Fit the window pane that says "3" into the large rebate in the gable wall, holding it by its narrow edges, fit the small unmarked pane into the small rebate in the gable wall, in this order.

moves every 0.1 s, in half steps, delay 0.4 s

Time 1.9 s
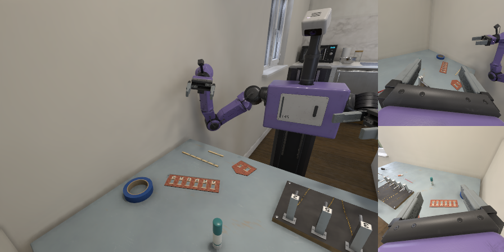C524 R507550432482529406402486514094e531613506 L606557360400507506506501600094e741554383

hold
R498498501
R494492502496502501500e502504486
R487480502490506503500e505508466
R478466504484508505500e508512441
R469454506478512504500e512508419
R466444505472514503500e518504394
R467436502468516501500e527494372
R472430499467516500500e534478355
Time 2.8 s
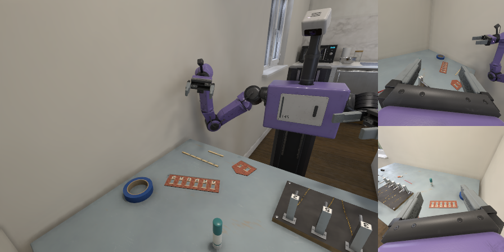C524 R507549433482527406402486515094e531614504 L606557360400507506506501600094e741554383

R480426490466512498500e544458345
R492424483469508496500e555438344
R508420474472504493500e568418347
R526418468475500494500e577404362
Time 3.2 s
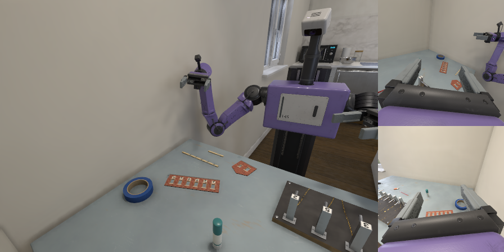C524 R500539434473510404404487526094e534615486 L606557360400507506506501600094e741554383

R542418463481496494500e583400380
R552422463484492495500e585400404
R559428466488490497500e582406426
R558438471492490499500e576416445
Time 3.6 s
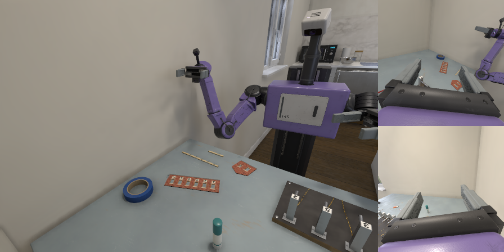C524 R498525431468492406406496532094e543604458 L606557360400507506506501600094e741554383

R552450479496492501500e558438464
R538464487497494500500e545454476
R522480493
hold
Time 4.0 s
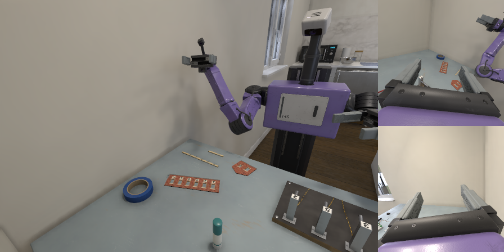C524 R505512425471483406404502529094e558586439 L606557360400507506506501600094e741554383

hold
hold
hold
R494498499500502503500
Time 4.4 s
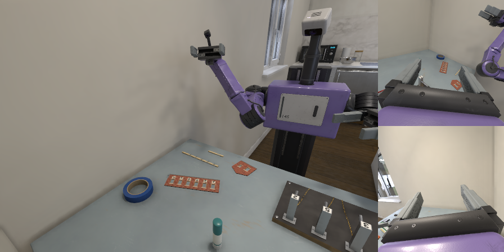C524 R514503421476480405403503524094e567577434 L607557360400507506506501600094e741554383

R482496496498504504500
R467492492498506507500
R452488489497508510500
R438484487497512512500
R425480484495516514500
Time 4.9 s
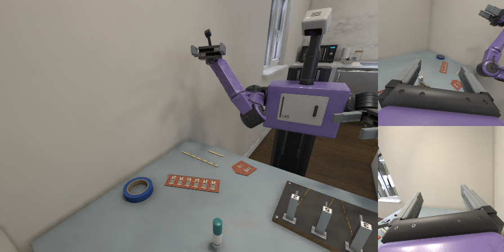C524 R514503421476480405403503524094e567577434 L606557360400507506506501600094e741554383

R414478479492518516500
R407474472489520516500
R400472467486524518500
R398470464484526515500e506460501
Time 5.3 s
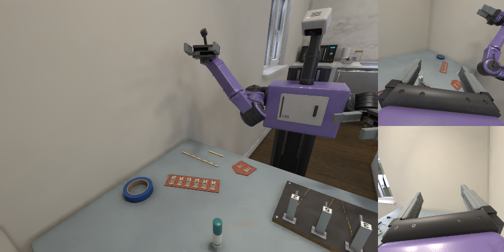C524 R506501419472477407404497529094e567574434 L607557360400507506506501600094e741554383

R397472460481528514500e508458501
R400472453477528510500e505454504
R402478446476528505500e506456505
R410484440476528498500e506458505
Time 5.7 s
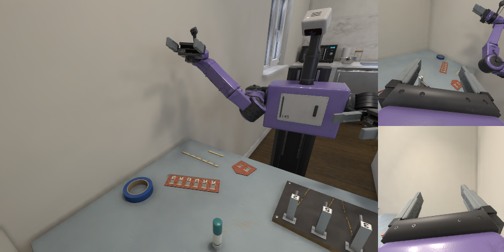C524 R492497415466470411408491538094e566568434 L606557360400507506506501600094e741554383

R418492434476528491500e512460506
R432500429475528484500e509462506
R446510421476526478500e510462507
R462518416480522473500e510466507
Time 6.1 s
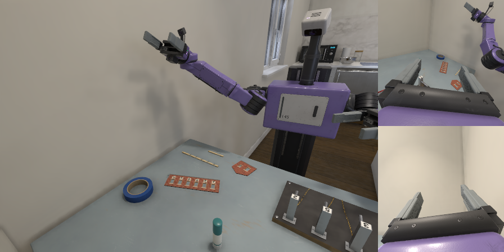C524 R473492407455457421416489554094e566560435 L607557360400507506506501600094e741554383

R477524412483518470500e509466508
R492528413488516467500e509468508
R510530413491512464500e508470507
R524530415494510465500e508474507
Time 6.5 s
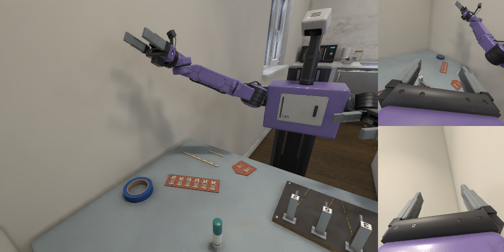C524 R457491393439449439428505569094e567553436 L606557360400507506506501600094e741554383

R534528419496506465500
R539528426499502468500
R542524436501500472500
R542518446502500476500
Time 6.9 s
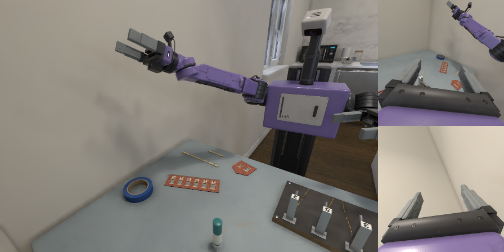C524 R455495377424458451438525574094e568547438 L606557360400507506506501600094e741554383

R539514458503498480500
R530508470502498486500
R521506482503498490500
R510504490
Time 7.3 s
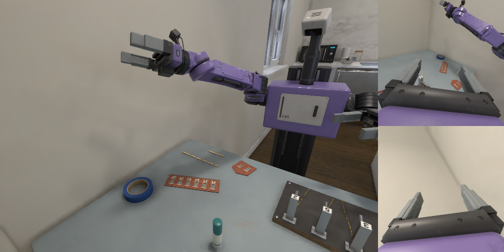C524 R460500365416471453445537575094e569544439 L607557360400507506506501600094e741554383

hold
hold
hold
R497502502
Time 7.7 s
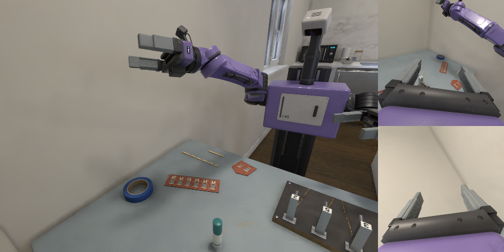C524 R467502358414481452449542575094e569542440 L607557360400507506506501600094e741554383

R488516507501502494500
R471540514503506490500
R451568524507510482500
R434598535508514474500
R424626545510518467500
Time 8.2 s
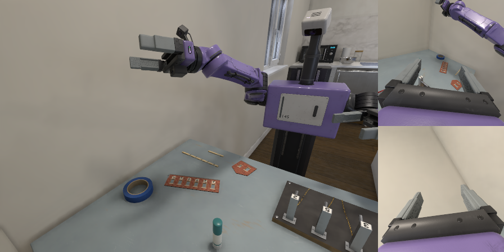C524 R468503357414483452450542576094e569541440 L606557360400507506506501600094e741554383

R420654553513520460500e461512512
R422678563516522455500e456510515
R432694569519522448500e453514520
R448706574521522444500e452516519
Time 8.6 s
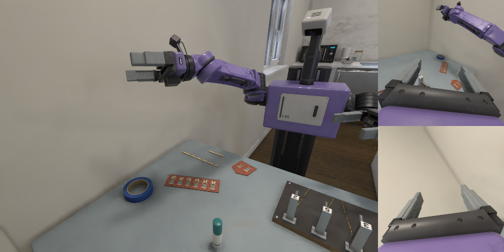C524 R460514361410493457458544580094e567543440 L607557360400507506506501600094e741554383

R466712575521520442500e451518522
R486712575521518442500e451516524
R508706571523516440500e450520527
R529690566523514440500e452520529
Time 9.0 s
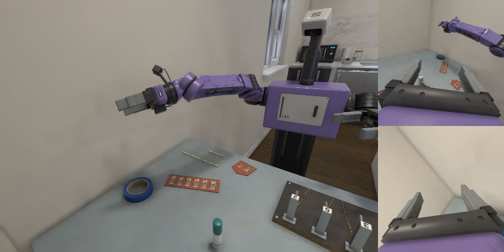C524 R446545371407522470482544588094e559545443 L606557360400507506506501600094e741554383

R546670558521510442500e453520530
R556648548518506444500e455520534
R563622540514502449500e456516531
R564594532512500453500e460516533
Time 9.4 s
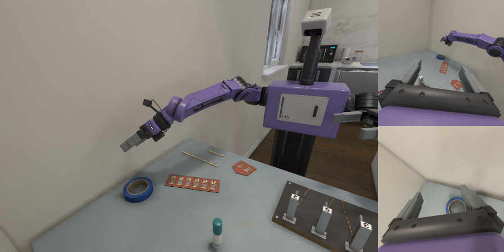C524 R442584385419557486507534594094e551548447 L606557360400507506506501600094e741554383

R562572526510498457500e464516532
R556550521508498461500e468516534
R549534518506496468500e470512530
R541518514504496472500e474512529
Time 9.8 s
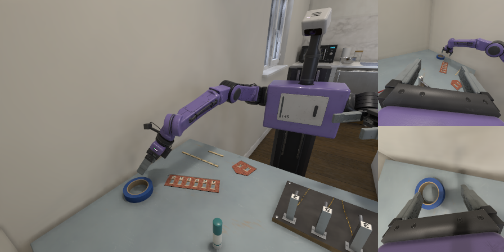C524 R451612394443582498521517596094e542552452 L606557360400507506506501600094e741554383

R534508512503496478500e479508526
R524500509501496482500e483508520
R518498507500496487500e488504517
R512496506500498490500e491504512
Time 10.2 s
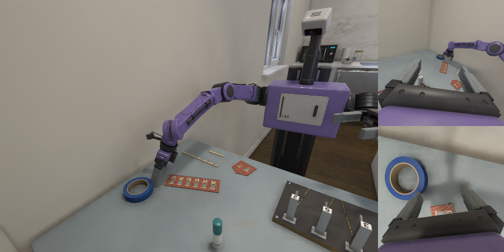C524 R461623398465594502522506597094e536554458 L606557360400507506506501600094e741554383

Re493504508
hold
hold
hold
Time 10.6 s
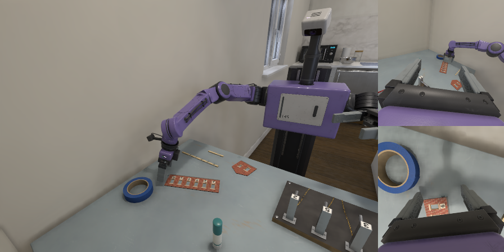C524 R467624400476597502520502598094e533555462 L606557360400507506506501600094e741554383

hold
hold
hold
hold
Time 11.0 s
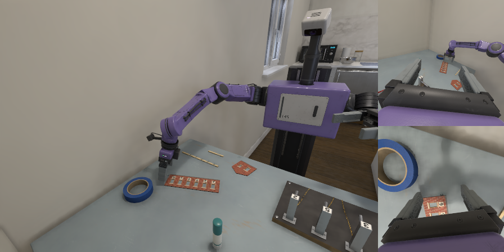C524 R467624401479598503520502598094e532556463 L606557360400507506506501600094e741554383

hold
R497502500499500498460
R496504501500500497460
R496506501500500497460
R497508500502500499468
R500510500
R500510500
R500512500
R500512500
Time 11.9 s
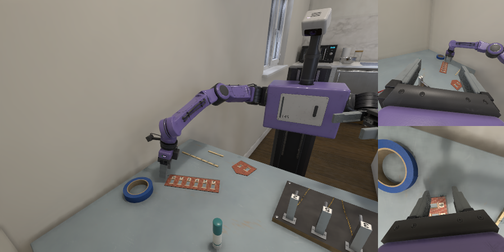C524 R467624401480598503520501598053e532558462 L606557360400507506506501600094e741554383

R500510500
R500506500
hold
hold
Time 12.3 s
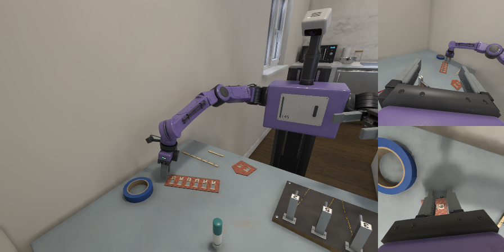C524 R467626401480598503520501598030e532559461 L606557360400507506506501600094e741554383

hold
R500500500500500500497
hold
R500500500500500500497
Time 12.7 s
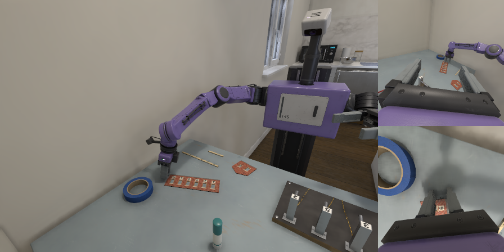C524 R467628401480598503520501598030e532560461 L606557360400507506506501600094e741554383

hold
R500500500500500500497
hold
hold
R500492500
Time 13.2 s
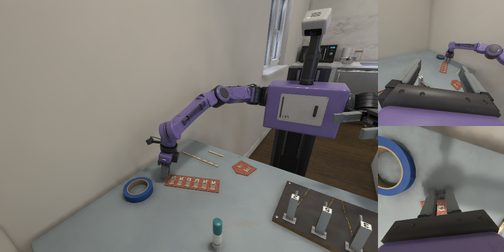C524 R467628401480598503520501598024e532560461 L606557360400507506506501600094e741554383

R503484500
R517470500500502503500
R537464502500508503500
R565464504504516505500
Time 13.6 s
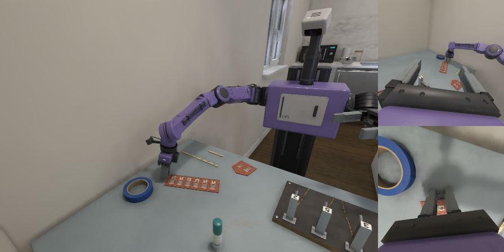C524 R466628401480598503520501598023e532560461 L606557360400507506506501600094e741554383

R592474506505522506500
R614488505506526508500
R625496506506528508500
R630500507508530507500
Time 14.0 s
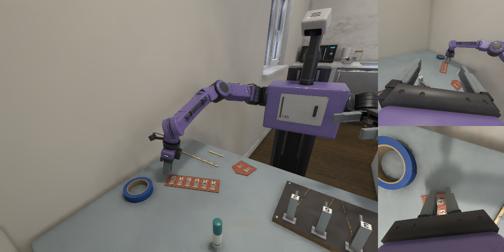C524 R471623400479598503522502597023e532554463 L606557360400507506506501600094e741554383

R632500509509530508500
R633502508509532508500e560452477
R633502508509532508500
R633502508508532507500
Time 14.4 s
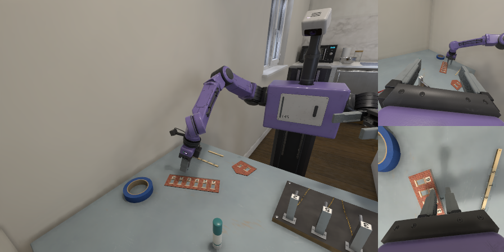C524 R491620401475596510538500593023e537538466 L606557360400507506506501600094e741554383

R633502508508530507500
R633502508506530508500
R632502506507530510500
R622504506508528507500
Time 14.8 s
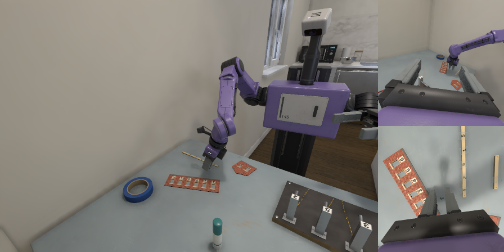C524 R515621403472594520555499583023e549528463 L606557360400507506506501600094e741554383

R611506504506524505500
R591508504505520504500
R572510503504514502500
R550508500503510500500
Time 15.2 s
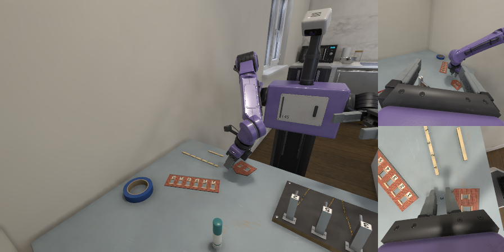C524 R539621404471591529570500572023e563522457 L606557360400507506506501600094e741554383

R533508500501506502500
R517504500
hold
hold
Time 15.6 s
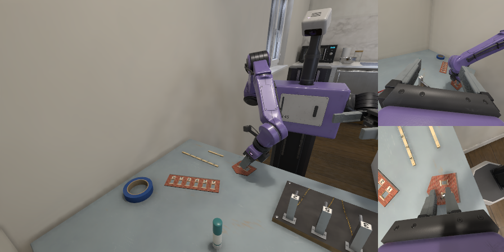C524 R553622405472590534577500564023e574522453 L607557360400507506506501600094e741554383

hold
hold
hold
hold
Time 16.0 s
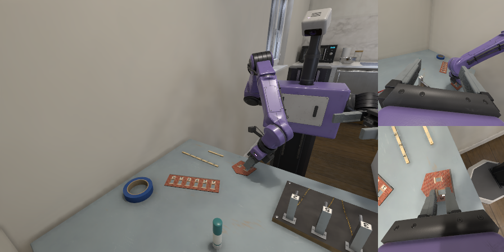C524 R558623405472589536579500562023e577522451 L607557360400507506506501600094e741554383

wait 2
R496502505
R494506509
R491510514
R492512516
R494512515
R496510508
R498510504
